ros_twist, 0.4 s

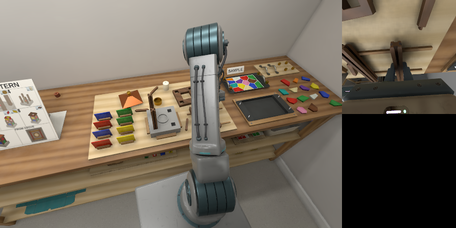R 423 -234 37, -47 3 -88, -6 -100 -1, 19. Camera -3 128 682, 59 -18 -78, -29 -96 0

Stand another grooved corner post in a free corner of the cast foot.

twist: {linear: {x: 0.023, y: 0.058, z: 0.080}, angular: {x: 0.27, y: -0.33, z: 0.31}}
gripper: {position: 0.009}
